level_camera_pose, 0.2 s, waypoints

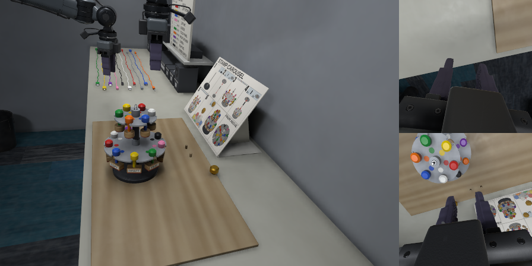R -103 205 763, 0 100 0, -19 0 98, 33. L -334 343 1091, 0 100 0, -11 0 -99, 40. Base. Camera 537, 5 48 88, 99 -11 0
R474551441500600500481500598033 L416586523500600500489500401040 B500500500

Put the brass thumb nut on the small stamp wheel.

R477552439500600501482500598033
